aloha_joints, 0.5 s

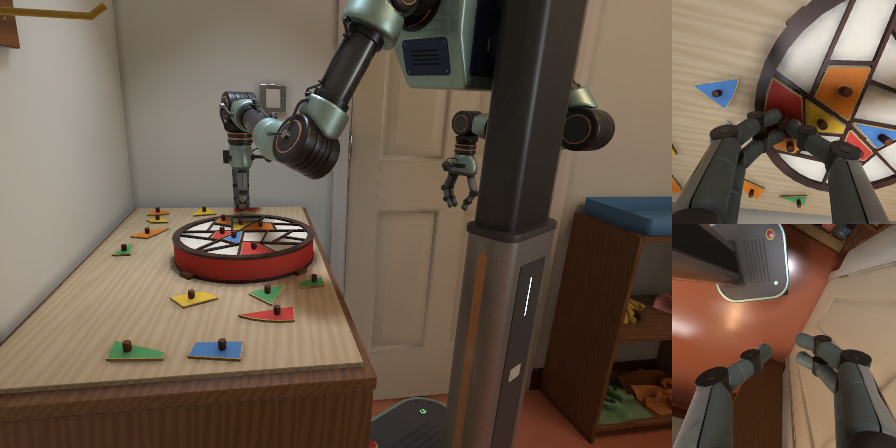R joints -46 -4 139 -2 -94 0, 181 -231 75, 0 0 -100, 100 -6 0, 25, tips 0 -22 146, 12 21 146, -12 21 146. L joints 0 29 107 30 -105 -16, 412 361 105, 0 0 -100, -91 42 0, 2, tips 0 11 145, 12 -11 147, -12 -6 145. Torso joints 854. Base. Camera -556 875 382, 73 -62 -29, -64 -77 3
[0.006, 0.499, 1.870, 0.521, -1.837, -0.287, 0.02, 0.000, 0.011, 0.145, 0.012, -0.011, 0.147, -0.012, -0.006, 0.145, -0.795, -0.062, 2.435, -0.043, -1.635, 0.009, 0.20, 0.000, -0.022, 0.146, 0.012, 0.021, 0.146, -0.012, 0.021, 0.146, 0.854, 0.000, 0.000, 0.000]

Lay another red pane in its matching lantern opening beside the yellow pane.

[-0.007, 0.463, 1.818, 0.476, -1.783, -0.334, 0.00, 0.000, 0.006, 0.143, 0.012, -0.003, 0.144, -0.012, -0.007, 0.145, -0.794, -0.062, 2.434, -0.043, -1.635, 0.009, 0.20, 0.000, -0.022, 0.146, 0.012, 0.021, 0.147, -0.012, 0.021, 0.147, 0.854, 0.000, 0.000, 0.000]
